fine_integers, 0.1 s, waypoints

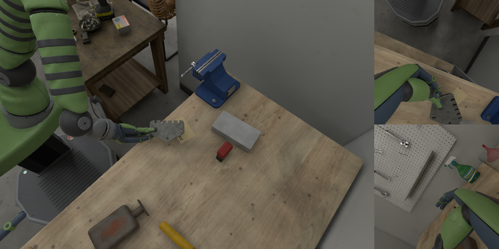R 601 18 224, 31 95 -2, 95 -31 -2, 118, tips 15 -28 141, 23 110 144, 6 110 144. L 527 420 82, 50 80 -34, 20 28 94, 0, tips 15 -37 146, 23 -52 144, 6 -52 145. Camera 838 259 748, -32 34 -88, 73 68 0
60074,1837,22438,-14571,-10357,-14132,11810,1507,-2774,14082,2316,11015,14384,617,11042,14375,52682,41967,8161,6669,22524,15910,5,1457,-3696,14558,2252,-5177,14355,618,-5224,14455

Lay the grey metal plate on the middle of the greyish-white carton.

60067,1819,22412,-14562,-10356,-14138,11810,1507,-2774,14082,2316,11015,14384,617,11042,14376,56656,47312,8809,5278,22960,16859,0,1939,-7176,13786,1907,-3225,13385,531,-3729,13660
